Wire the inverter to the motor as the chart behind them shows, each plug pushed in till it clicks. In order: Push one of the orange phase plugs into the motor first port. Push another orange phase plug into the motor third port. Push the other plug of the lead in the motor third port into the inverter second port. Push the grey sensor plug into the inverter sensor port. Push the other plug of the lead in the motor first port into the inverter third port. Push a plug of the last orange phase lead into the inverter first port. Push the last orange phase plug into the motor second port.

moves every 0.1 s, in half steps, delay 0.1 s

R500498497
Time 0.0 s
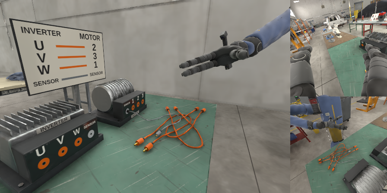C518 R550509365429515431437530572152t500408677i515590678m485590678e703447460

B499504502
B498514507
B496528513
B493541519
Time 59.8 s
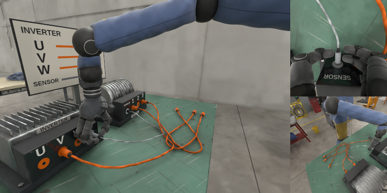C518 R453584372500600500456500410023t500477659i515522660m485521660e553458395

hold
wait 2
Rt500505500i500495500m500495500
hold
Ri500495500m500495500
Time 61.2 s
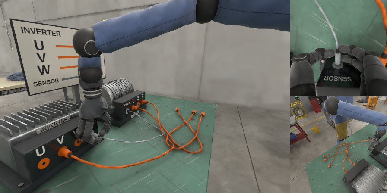C518 R453584372500600500454500411012t500478659i515509660m485516660e553459395

Rt500520488i500487491m500484492
Rt500519489i500486492
hold
hold
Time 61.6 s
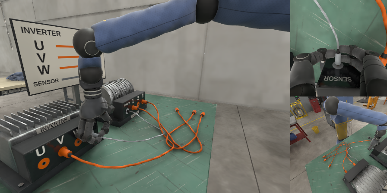C518 R453585372500600500454500411006t500483657i515508658m485514659e553459395

Rm500485493
R501494497
R501490497
R502488496
hold
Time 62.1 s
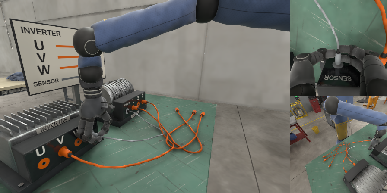C518 R454584372500600500454500411006t500483658i515508659m485514660e553459395

Rt500518489m500484491
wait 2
R498494497
R496494498
R493494500
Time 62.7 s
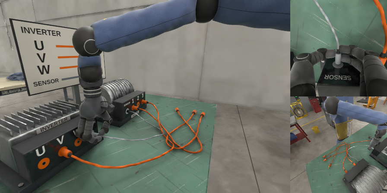C518 R454584372501600500454500411006t500483658i515508659m485514660e553459395

R489494502
R488494503
R486494504
R484494505
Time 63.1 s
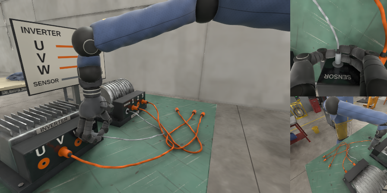C518 R453584372501600500454500411006t500483658i515508659m485514660e553459395

R484494505
hold
R496492500
R499492498
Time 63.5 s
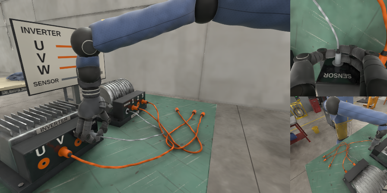C518 R452584373500600500454500411006t500483658i515509659m485514660e552459394

R503492498
hold
hold
hold
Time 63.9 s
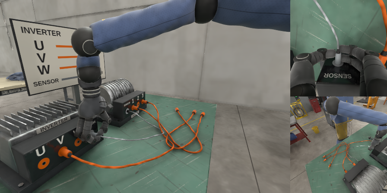C518 R452584373500600500454500411006t500483658i515509659m485514660e553459395

R501496497
hold
hold
hold
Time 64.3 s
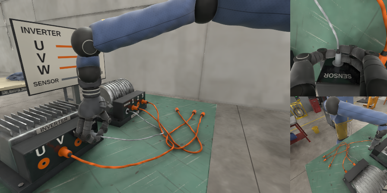C518 R452584373500600500454500411006t500483658i515509659m485514660e552459395

hold
Rt500511494i500494496m500491494
Rt500497499i500510500m500505498
Rt500487501i500518501m500514500
Rt500484502m500516500
Rt500487502i500515501
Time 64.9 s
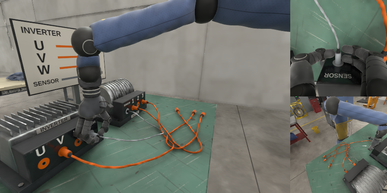C518 R452584373500600500454500411024t500475658i515520659m485522660e553459395

Rt500495501i500508500m500506500
Ri500504500m500501500
Rt500501499
hold
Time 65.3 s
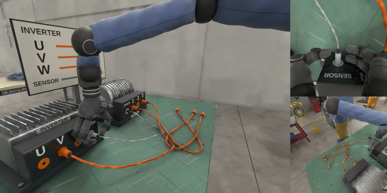C518 R452584373500600500454500411041t500467659i515530660m485531660e553459395

hold
hold
R501498497
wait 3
R502494496
R506476494
R514454491
R527434483
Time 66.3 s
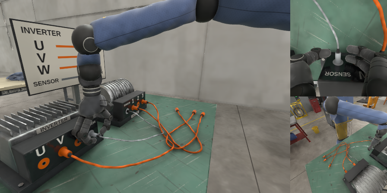C518 R453581372500600500454500411040t500468659i515530660m485531660e553458395

R542426476
R553428471e540454515
R556436469e540442508
R547452473e531438497
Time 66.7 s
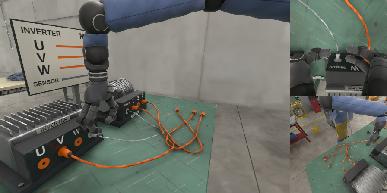C518 R462567368499600500454500411040t500468659i515530660m485531660e561449398

R534468479e518456495
R517486489
R504494495
hold
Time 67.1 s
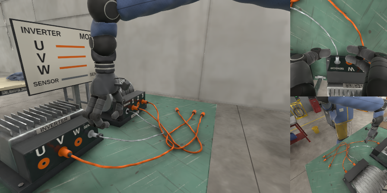C518 R468562365500600500454500411040t500468659i515530660m485531660e566439398

R501498497
hold
hold
Rt500498503i500503503m500502503
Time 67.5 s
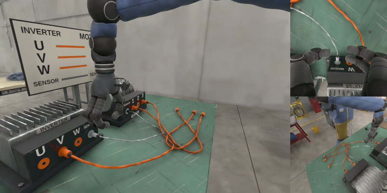C518 R468562365500600500454500411040t500468659i515530660m485531660e566439398

Rt500489511i500515512m500515512
Rt500467519i500537519m500537519
Rt500453515i500545515m500545515
Rt500459507i500537506m500537506
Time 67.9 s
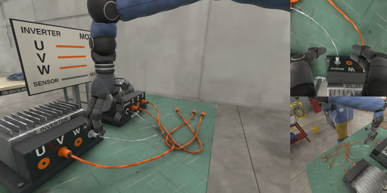C518 R468562365500600500454500411091t500445676i515558677m485558677e566439398

Rt500476500m500519500
Rt500488498i500512498m500512498
hold
Rt500497499
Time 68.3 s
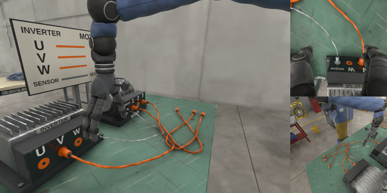C518 R468562365500600500454500411152t500411678i515586679m485586679e566439398

R504484495501500502500t500508499i500492499m500492499
R512462490502500503500t500512500i500488500m500488500
R535450480507500515500t500511499i500489499m500489499
R564456467512500530500t500509499i500489499m500489499e589472543
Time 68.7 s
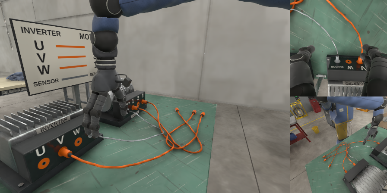C518 R469557364498600501454500411139t500418677i515580678m485580679e568438398

R589474460517500541500t500507500i500488500m500489500e611480555
R602502466518500548500t500506500i500487500m500488500e614498560
R601520488517504546500t500506500i500487500m500487500
R593524527515510538500t500507500i500487500m500488500
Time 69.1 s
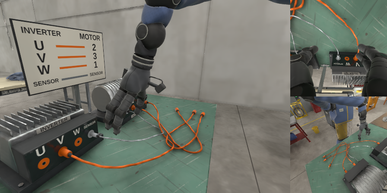C518 R487554358468594514454497411115t500428677i515565678m485566678e588432408

R579518561511516524500t500508500i500487500m500488500e596530551
R564512583503522512500t500509500i500487500m500488500e592524541
R553508592498526504500t500509500i500488500m500488500e588522534
R550508594498526501500t500509500i500488500m500488500e587524533
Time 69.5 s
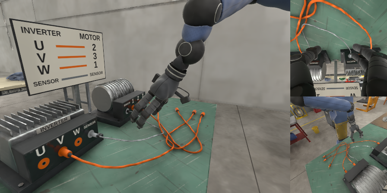C518 R503558371456587524443494418090t500437677i515549678m485551678e608437418

R551506596498526501500t500510500i500488500m500488500e583524526
R548504595498526501500t500510500i500488500m500488500e584524525
R548504595498526501500t500511500i500490500m500488500e582526521
R549506597499526503500t500512500i500495500m500495500e581530520
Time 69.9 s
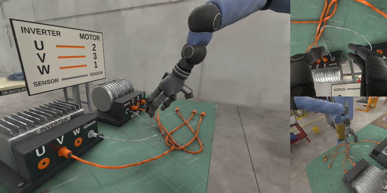C518 R513560392460587530429491430063t500450677i515535678m485536678e626441423

R549506597499526503500t500512500i500496500m500495500e579528516
R549506597499526503500t500512500i500498500e577526513
R548506595499526503500t500502499i500498500e576528511
R548504595500526504500t500510497i500491498m500490498e574528508
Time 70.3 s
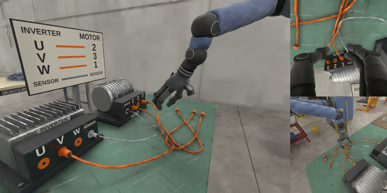C518 R524561413464587535418489444043t500464677i515530678m485530678e642446426

R550506594499526506500t500502500i500500501m500499500e573530506
R548504595499524506500t500510499i500495499m500495499e571532504
R548504595498524504500t500501501i500504501m500505501e563530503
R549506597498526504500m500504501e559528500
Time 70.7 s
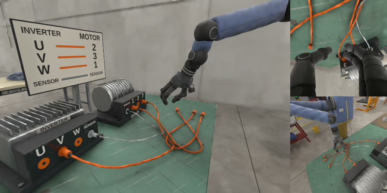C518 R534563433468586540410485460032t500471676i515525677m485525677e657452427

R549506597493526500500e547522499
R548508598479526490500e524516501
R543514598465526482500e490508504
R539526596454526477500e458506508
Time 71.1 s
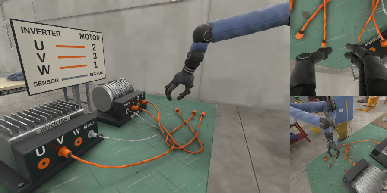C518 R545566454478591535403485479037t500470676i515529678m485529678e666456427

R537538585452524476500e434512511
R532546572457522477500
R525546555469518484500
R518540536485512491500
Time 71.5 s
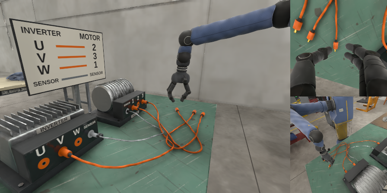C518 R553575471497600505400497498037t500470676i515529678m485529678e655458429

R513526520495506496500
R506510506499502498500
hold
hold
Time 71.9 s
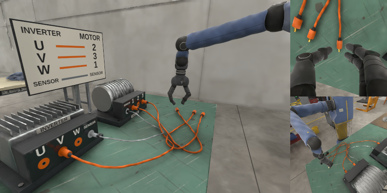C518 R555580475499600500400499503037t500470676i515529678m485529678e650461430

hold
hold
R499508491t500503500i500497500m500496500
R497522483502498499500i500497499m500497499
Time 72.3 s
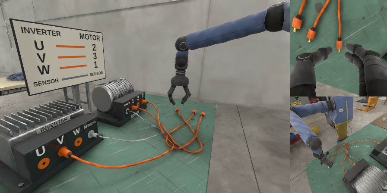C518 R555581475500600500400500503037t500470676i515529678m485529678e650461430

R497532481502496499500t500512496i500490497m500490497
R497534483500496500500t500502500i500498500m500498500e490516504
R500536488t500509497i500493498m500492498
R500534493t500496502i500503501m500503501
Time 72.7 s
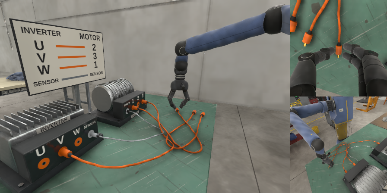C518 R554587472500600500400500501022t500478674i515523676m485523677e649464431

R500526496i500502501m500503501
R499514498
R501504497
hold
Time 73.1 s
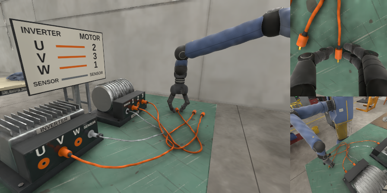C518 R554593471500600500400500501028t500474676i515524678m485524678e648467431

hold
Ri500501501
Rt500503501i500497501m500497501
R500498496500498500500i500496500m500496500
Rt500504500i500495500m500495500
R500500496t500506500i500495500m500494500
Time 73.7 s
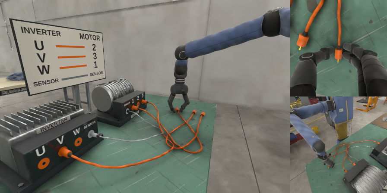C518 R554593471500600500400500500023t500476677i515522678m485522678e648467431

Ri500495500m500495500
Rt500501500i500495500m500499500
Ri500495500
Ri500495500
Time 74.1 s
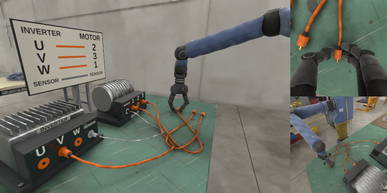C518 R554593471500600500400500500017t500479677i515516678m485519679e648467431

Ri500495500
Rt500506498i500496498m500495498
Rt500518493i500489495m500486495
Rt500528487i500480490m500478491
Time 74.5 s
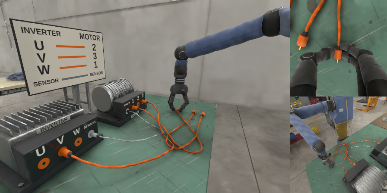C518 R554593471500600500400500500015t500478677i515513678m485519678e648467431

Rt500530485i500478489m500476490
Rm500477490
R501494497
R501472494504500502500
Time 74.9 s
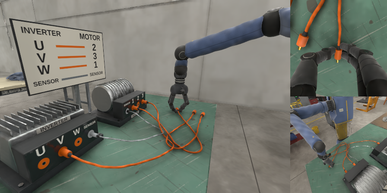C518 R554593471500600500400500500012t500481676i515512677m485518678e648467431

R500440493510498505500
R500406488527494513500e568460488
R500384486543490520500
R501374483554488525500
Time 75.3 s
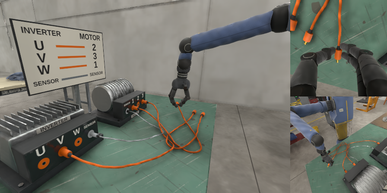C518 R554580470494599513400494496012t500481676i515512677m485518678e656462430

R499376484555488527500e608482476
R499380487542488518500e579480479
R493380488529488508500e546474483
R489378486516488499500e521464484
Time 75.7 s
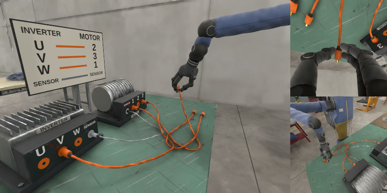C518 R553557468477588542403482485012t500481676i515512677m485518678e677456425

R485376481507486496500e506456484
R483376473502486496500e499452484
R479380466501488494500e489450486
R470384460501488494500e477448486
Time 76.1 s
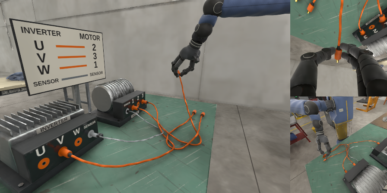C518 R551532465474585546405484474012t500481676i515512677m485518678e680447421

R462390451501488494500e470446486
R454398442500488496500e467446485
R450406432499486498500e463448486
R442418423499486498500e458452486
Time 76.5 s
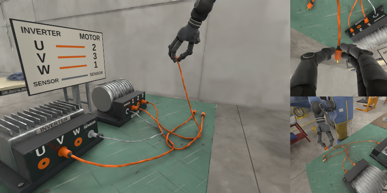C518 R542508455471585544407487464012t500481676i515512677m485518678e674435418

R439430418499486498500e453448482
R433444412497486499500e451432472
R429452407497484499500e454418461
R429462403498484501500e451424460
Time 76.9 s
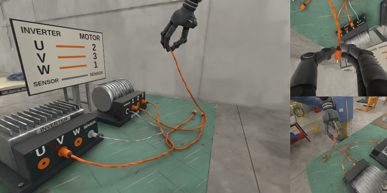C518 R529495438468585541411488455012t500481676i515512677m485518678e665422413

R429474403497486502500e449450471
R427484404497486502500e444472483
R425490403497484502500e439482489
R423496402497484502500e437484490
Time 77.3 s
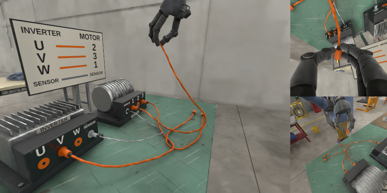C518 R513490418463586536417487446012t500481676i515512677m485518678e652408406

R425496401497484502500e437486490
R428500401497484502500e435490491
R427500404497484502500e433504500
R427510407497484502500
